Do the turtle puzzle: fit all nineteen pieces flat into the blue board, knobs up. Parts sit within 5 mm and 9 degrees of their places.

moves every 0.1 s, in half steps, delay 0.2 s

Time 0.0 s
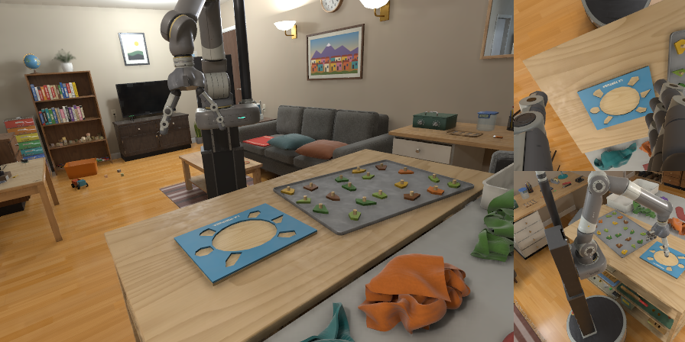C519 R447536483500600500598500519152t500408676i530590678m500590678r470590678e458419569

hold
Ri500503499r500503499
Ri500513494r500513494
Ri500520490r500520490
Ri500527483r500527483
Ri500521485r500521485
Ri500514489r500514489
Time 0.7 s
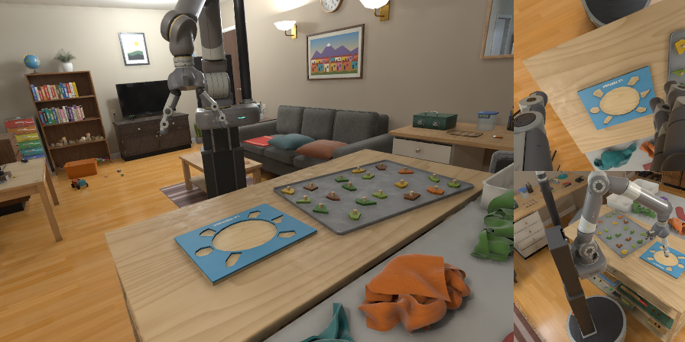C519 R447536483500600500598500519152t500408676i530606671m500590678r470606671e458419569

Ri500507494r500507494
hold
hold
R500506500
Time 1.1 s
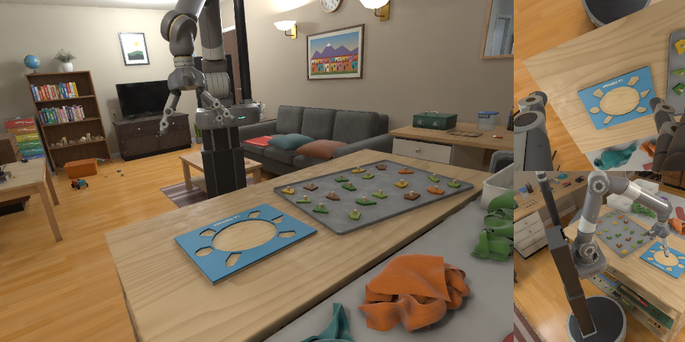C519 R447536483500600500598500519152t500407676i530624657m500590678r470624657e458419569

R500518500e500518500
R500534500e500536502
R500546500e500544500
R500550500e500544496
R500548500e500542498
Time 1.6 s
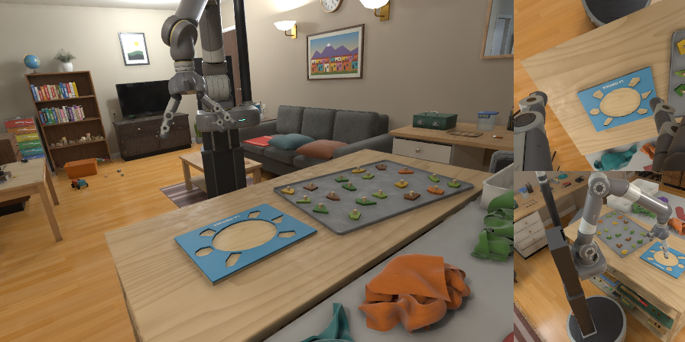C519 R447541483500600500598500519152t500407676i530625657m500590678r470625657e459423569

R500542500e500540500
R500536500e500538502
R500524500e499536508
hold
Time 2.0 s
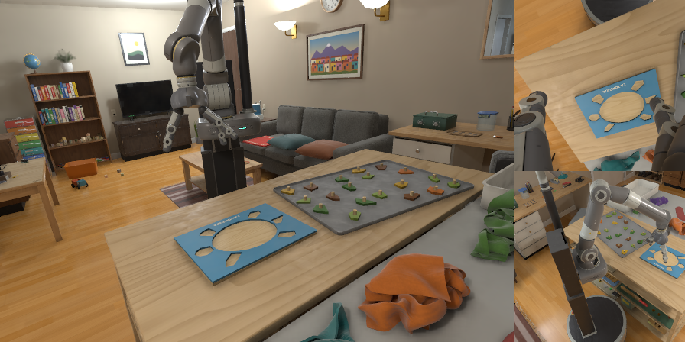C519 R447551483500600500598500519152t500407676i530625657m500590678r470625657e459433568

hold
hold
R500504500
hold
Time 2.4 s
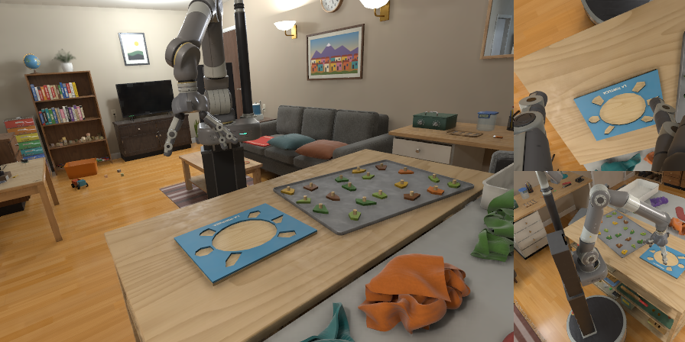C519 R447554483500600500598500519152t500407676i530625657m500590678r470625657e458437569

B500500501
B498500506
B496500513
B494500522
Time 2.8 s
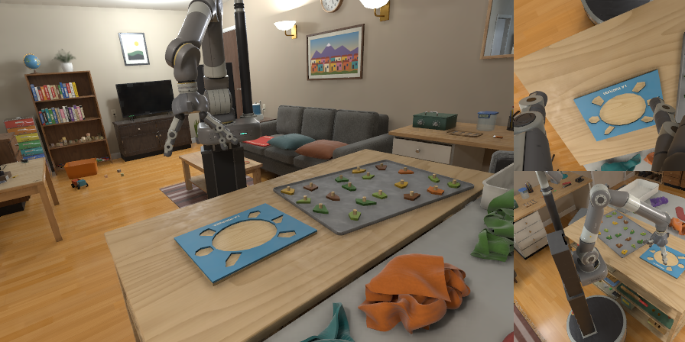C519 R447554483500600500598500519152t500407676i530625657m500590678r470625657e458437569

B491500531
B488500539
B486499546
R502500502 B485499553
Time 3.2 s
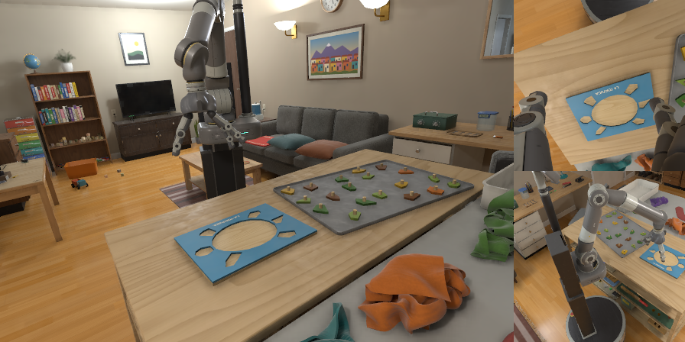C519 R455555486500600500597500525152t500407676i530625657m500590678r470625657e461437572

B483499558
B481499563
B480499568
B479498573
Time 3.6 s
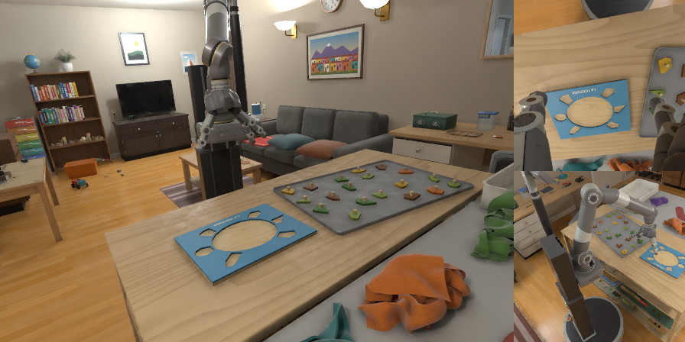C519 R474555495500600500591500540152t500407676i530625657m500590678r470625657e466437581

B477498577
B476498578
B476498578
R500500500 B476498579
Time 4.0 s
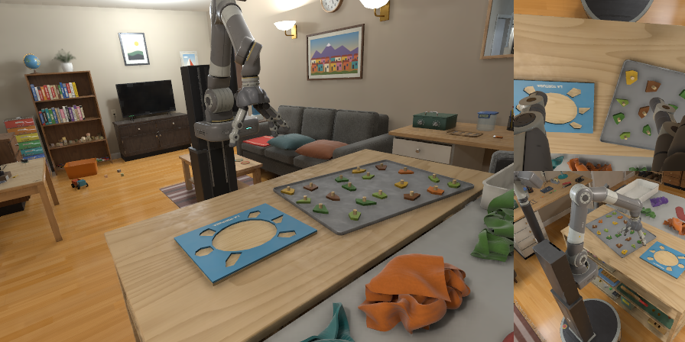C519 R498555513500600500580500560152t500407676i530625657m500590678r470625657e470437595

B477498580
B477498579
B477498576
B478498573
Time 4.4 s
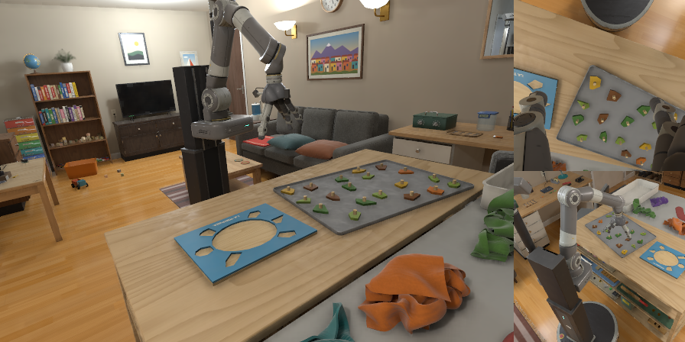C519 R518555538500600500563500578152t500407676i530625657m500590678r470625657e472437611

B479498570
B481498565
B483499559
R500500498 B484499553
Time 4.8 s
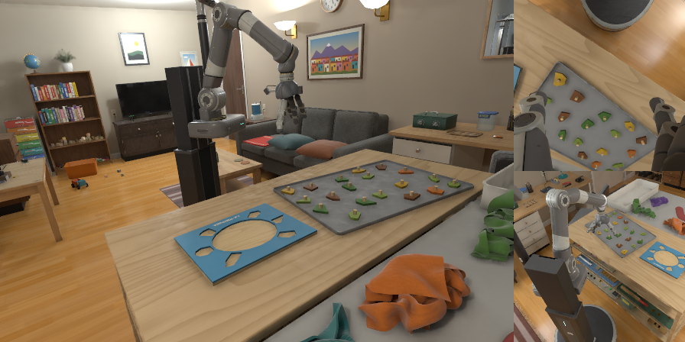C519 R531555566500600500543500590152t500407676i530625657m500590678r470625657e469437625

B486499548
B488499541
R500500498 B490499533
B493499525
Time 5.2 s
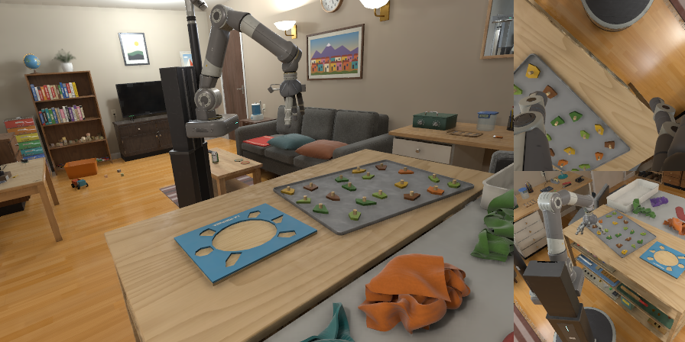C519 R537554587500600500528500596152t500407676i530625657m500590678r470625657e465437635

B495499518
R500500498 B498499510
B503499503
B512499500
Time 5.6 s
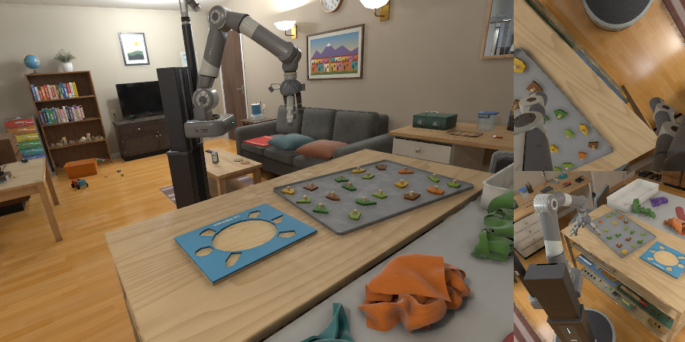C519 R538554597500600500520500598152t500407676i530625657m500590678r470625657e463437640

B524499501
B535500505
B545500507
B553500505
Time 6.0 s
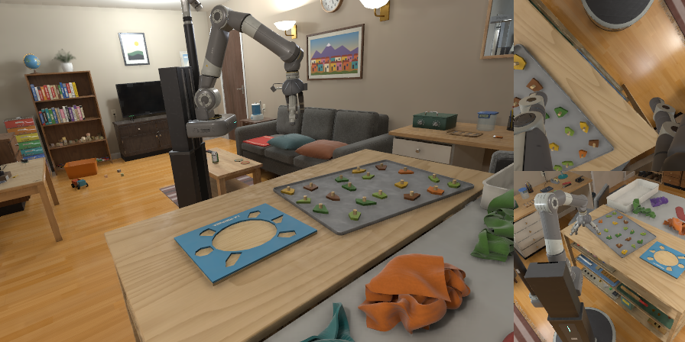C519 R542554595500600500520500598152t500407676i530625657m500590678r470625657e467437639

B559500504
B562501504
B563501504
B562501503
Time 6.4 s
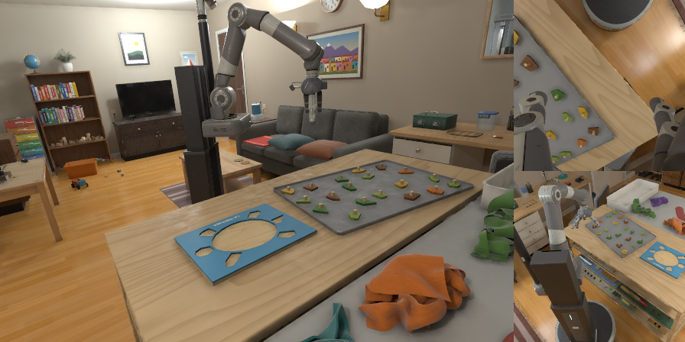C519 R565554591500600500520500598152t500407676i530625657m500590678r470625657e490437634

B559501502
B553501501
B546501500
B536501499
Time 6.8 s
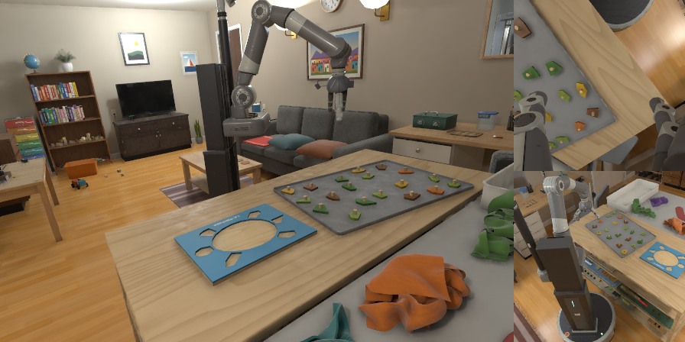C519 R592555587500600500519500598152t500407676i530625657m500590678r470625657e517437629

B525500499
B513500498
B504500496
B500500485
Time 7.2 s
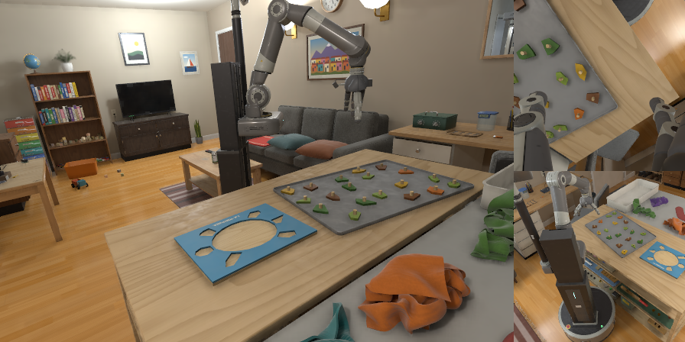C519 R609555584500600500519500598152t500407676i530625657m500590678r470625657e533437626

B499500470
R500500496 B500500456
R500500496 B500500445
B500500436
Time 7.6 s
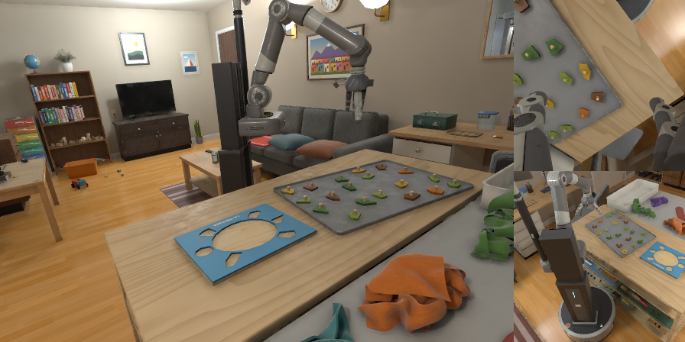C519 R607554579500600500523500597152t500407676i530625657m500590678r470625657e534437624

B499500431
R498500498 B499500429
B500500431
B500500435
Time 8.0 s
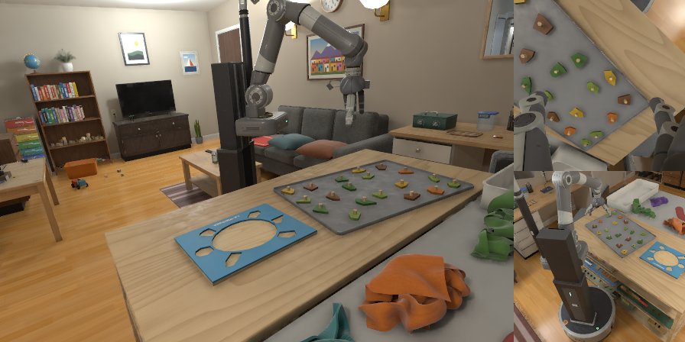C519 R594554557500600500541500591152t500407676i530625657m500590678r470625657e531437616

B500500443
R500500502 B500500454
B500500468
R502500502 B500500482
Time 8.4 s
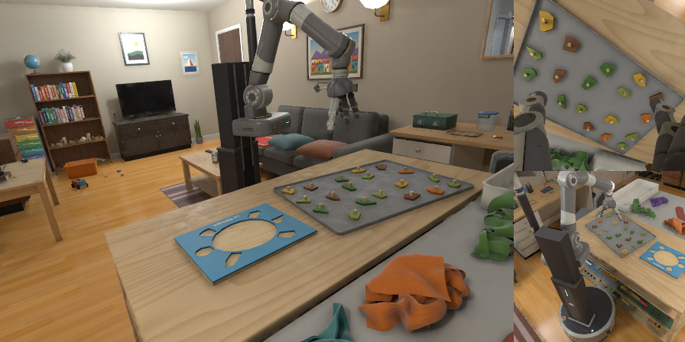C519 R576555537500600500558500581152t500407676i530625657m500590678r470625657e526437607

hold
R502500502
R502500502
hold
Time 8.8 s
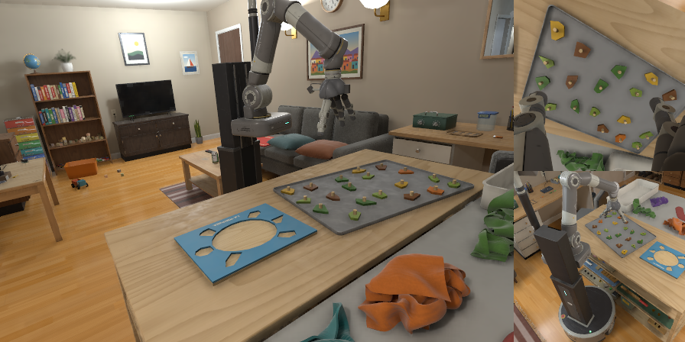C519 R570555531500600500564500577152t500407676i530625657m500590678r470625657e524437605

hold
R491510489500502500500t500503500m500497500
R478520474500506500500t500512500m500489500
R462536453500510500500m500488500
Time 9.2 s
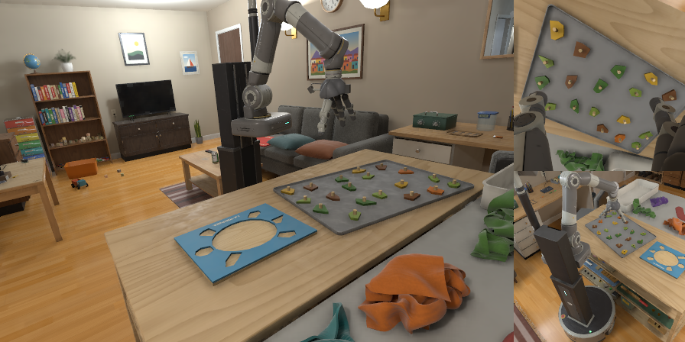C519 R570555532500600500563500577152t500407676i530625657m500590678r470625657e524437605

R451548436500512500500t500510499m500489499
R444556426500514500500t500508499m500490499
R440560423498514500500t500507500m500489500
R440558427498514500500t500507500m500488500
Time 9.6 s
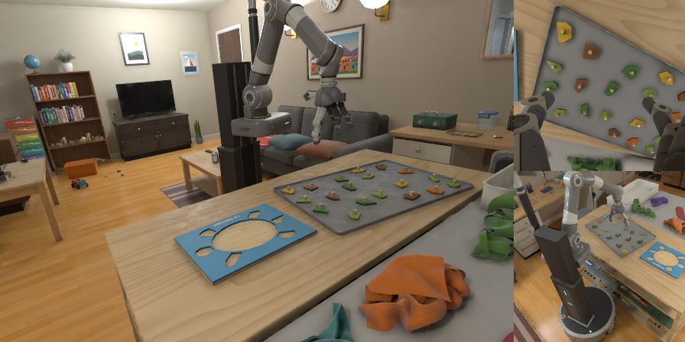C519 R563562522500600501568500573134t500419676i530625657m500577678r470625657e528440598

R444552432498512498500t500507500m500487500
R458540447498510498500t500507500m500488500
R473524466498506500500t500508499m500488500
R489510485498502500500t500508499m500488500
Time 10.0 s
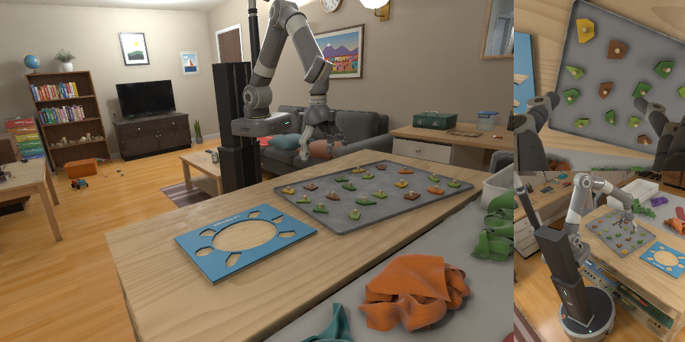C519 R550575506500600501576500565111t500428676i530625657m500562678r470625657e532448584

Rt500509500m500488500
Rt500509500m500488500
Rt500510500m500488500
Rt500510500m500488500
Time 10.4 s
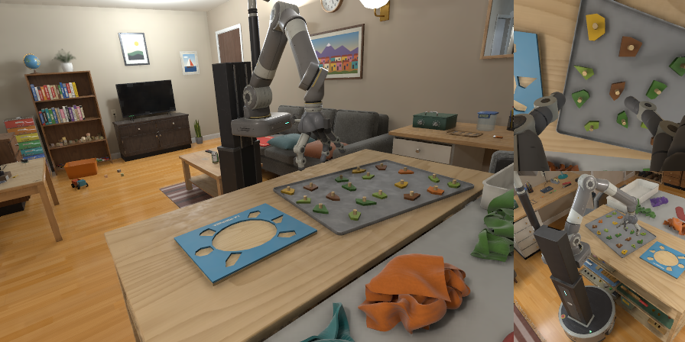C519 R546578501500600500577500563088t500437676i530625657m500548678r470625657e532450579

R496506498500512500500t500510500m500488500
R492516495500528500500t500512500m500488500e518510495
R485528491500546500500t500512500m500488500
R481540489500562500500t500512500m500495500
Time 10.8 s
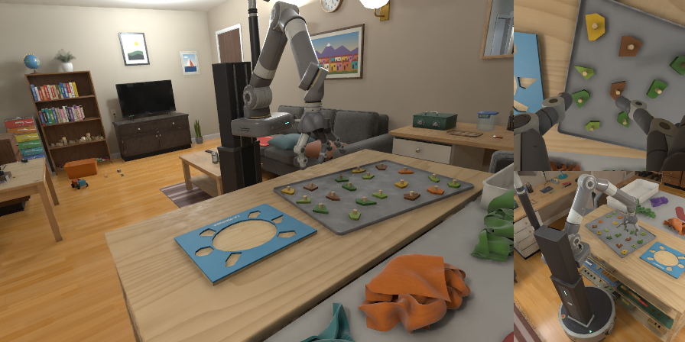C519 R546579501500600500580500560062t500448676i530625657m500533678r470625657e532450579

R477544486500570500500t500512500m500495500
R477544486500570500500t500512500m500496500
R477544488500570500500t500512500m500497500
R477544488498570500500t500512500e533534481
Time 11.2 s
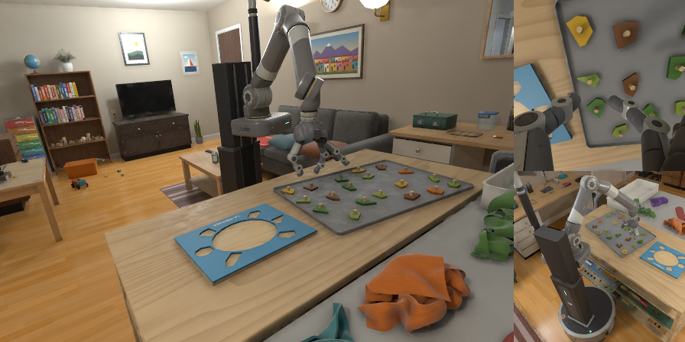C519 R542587499500600500598500520039t500461676i530625657m500523678r470625657e538455575

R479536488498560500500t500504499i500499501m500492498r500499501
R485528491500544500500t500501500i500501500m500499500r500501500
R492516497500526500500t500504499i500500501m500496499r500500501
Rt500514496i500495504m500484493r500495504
